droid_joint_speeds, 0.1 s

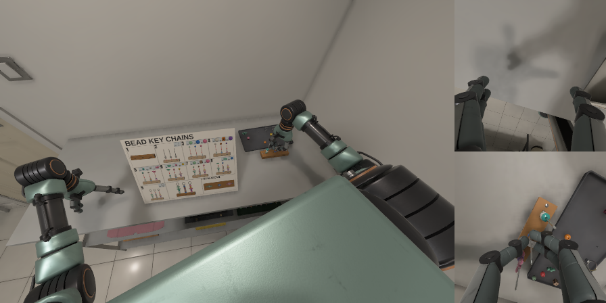R joints 2 49 99 50 -98 -5, 427 -466 868, 0 0 -100, 98 22 0, 3, tips 0 -10 146, 12 6 146, -12 12 147. L joints 23 17 90 17 -113 90, 522 340 876, 0 0 -100, 0 -100 0, 126, tips 0 75 145, 12 -74 147, -12 -74 147. Torso joints 734. Base. Camera 119 -33 1486, 52 -26 -81, -44 -90 0

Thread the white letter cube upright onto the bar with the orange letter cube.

[0.00, 0.00, 0.00, 0.00, 0.00, 0.00, 1.00, 0.000, -0.021, 0.010, 0.000, 0.000, 0.000, 0.000, 0.023, 0.010, 0.00, 0.00, 0.00, 0.00, 0.00, 0.00, 0.00, 0.000, 0.000, 0.000, 0.000, 0.000, 0.000, 0.000, 0.000, 0.000, 0.000, 0.000, 0.000, 0.00]
